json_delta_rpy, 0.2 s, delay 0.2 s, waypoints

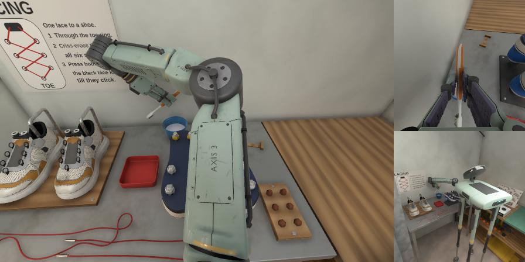R 803 170 193, 33 -60 -73, -91 -40 -8, 11. Base. Head 6 40. Camera 240 8 519, 76 8 -64, 10 -99 0

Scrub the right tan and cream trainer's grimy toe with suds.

{"arm": {"position": {"x": 36.9, "y": -70.3, "z": -3.6}, "rotation": {"roll": -5.9, "pitch": 1.0, "yaw": 0.4}, "grip": 0.00}, "base": {"forward": -0.4, "left": -0.1, "turn_left": 0.0}, "head": {"pan": 0.0, "tilt": -0.1}}
